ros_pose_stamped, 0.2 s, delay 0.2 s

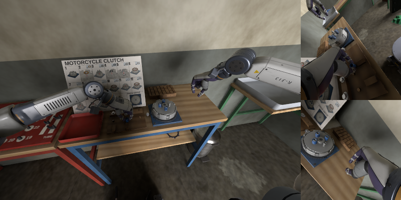R 525 -331 978, 0 0 -100, 94 34 0, 10, tips 15 29 124, 15 64 125, 6 44 74, -10 40 66, -21 39 60. L 502 46 872, 0 0 -100, 1 100 0, 4, tips 15 -33 125, 16 -60 126, 7 -44 69, -10 -40 61, -21 -40 55. Base. Camera 133 -15 1308, 75 -13 -65, -18 -98 0
right_pose: {position: {x: 0.5247, y: -0.3307, z: 0.9782}, orientation: {x: 0.572, y: 0.820, z: -0.001, w: 0.000}}
right_gripper: {position: 0.0096}
right_thumb: {thumb_x: 0.0150, thumb_y: 0.0289, thumb_z: 0.1244}
right_index: {index_x: 0.0152, index_y: 0.0635, index_z: 0.1250}
right_middle: {middle_x: 0.0062, middle_y: 0.0435, middle_z: 0.0741}
right_ring: {ring_x: -0.0100, ring_y: 0.0402, ring_z: 0.0660}
right_little: {little_x: -0.0213, little_y: 0.0392, little_z: 0.0596}
left_pose: {position: {x: 0.5025, y: 0.0460, z: 0.8725}, orientation: {x: 0.004, y: 1.000, z: -0.002, w: 0.002}}
left_gripper: {position: 0.0043}
left_thumb: {thumb_x: 0.0149, thumb_y: -0.0326, thumb_z: 0.1246}
left_index: {index_x: 0.0157, index_y: -0.0601, index_z: 0.1259}
left_middle: {middle_x: 0.0067, middle_y: -0.0437, middle_z: 0.0692}
left_ring: {ring_x: -0.0096, ring_y: -0.0400, ring_z: 0.0610}
left_little: {little_x: -0.0208, little_y: -0.0400, little_z: 0.0552}
base: {forward: 0.0000, left: 0.0000, turn_left: 0.000}

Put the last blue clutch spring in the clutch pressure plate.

right_pose: {position: {x: 0.5250, y: -0.3306, z: 0.9779}, orientation: {x: 0.572, y: 0.820, z: -0.001, w: 0.000}}
right_gripper: {position: 0.0093}
right_thumb: {thumb_x: 0.0152, thumb_y: 0.0289, thumb_z: 0.1245}
right_index: {index_x: 0.0148, index_y: 0.0638, index_z: 0.1250}
right_middle: {middle_x: 0.0064, middle_y: 0.0435, middle_z: 0.0738}
right_ring: {ring_x: -0.0101, ring_y: 0.0402, ring_z: 0.0658}
right_little: {little_x: -0.0211, little_y: 0.0392, little_z: 0.0597}
left_pose: {position: {x: 0.5021, y: 0.0440, z: 0.8874}, orientation: {x: 0.004, y: 1.000, z: -0.002, w: 0.002}}
left_gripper: {position: 0.0000}
left_thumb: {thumb_x: 0.0160, thumb_y: -0.0384, thumb_z: 0.1233}
left_index: {index_x: 0.0166, index_y: -0.0544, index_z: 0.1243}
left_middle: {middle_x: 0.0067, middle_y: -0.0437, middle_z: 0.0671}
left_ring: {ring_x: -0.0097, ring_y: -0.0411, ring_z: 0.0597}
left_little: {little_x: -0.0204, little_y: -0.0401, little_z: 0.0551}
